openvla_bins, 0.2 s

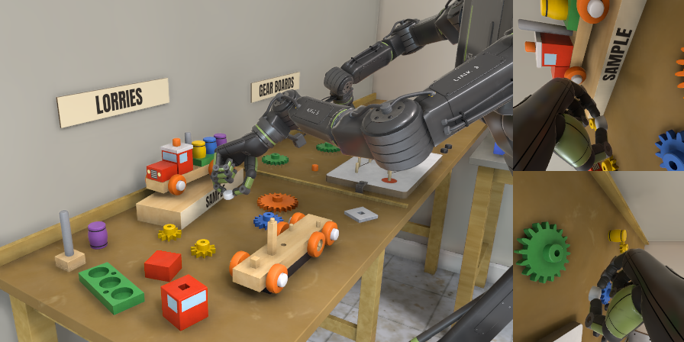R 304 -127 1515, 59 72 37, -28 -24 93, 7, tips 18 30 107, 18 62 109, 6 44 65, -10 41 58, -22 41 53. L -62 51 998, -26 93 -24, 85 10 -52, 8, tips 18 -30 107, 18 -62 109, 7 -43 68, -10 -41 60, -21 -40 54. Base. Camera 1244, 1 -94 -34

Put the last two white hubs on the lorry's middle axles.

109 135 96 112 94 137 0 128 128 128 128 128 128 128 128 127 128 128 127 128 128 128 138 114 127 146 115 103 10 128 128 128 128 128 128 128 128 128 128 128 128 128 128 128 128 128 128
